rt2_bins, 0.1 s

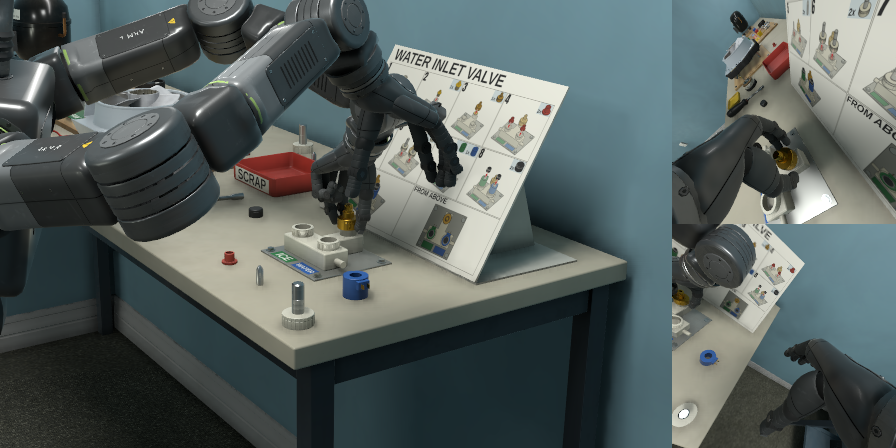R 533 -206 201, 0 0 -100, 92 38 0, 96, tips 15 -12 123, 21 106 124, 4 106 125, -13 107 122, -28 104 102. L 533 107 54, -1 0 -100, 37 -93 0, 41, tips 15 -19 124, 24 -75 125, 6 -75 125, -10 -40 66, -21 -39 59. Camera 261 -1452 564, 15 94 -31, 99 -16 1

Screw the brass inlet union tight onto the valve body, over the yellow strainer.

0 128 128 128 128 128 128 0 128 128 128 128 128 128 128 128 128 128 128 128 128 128 128 128 128 128 128 128 125 173 128 128 128 128 128 128 128 128 128 128 128 128 128 128 128
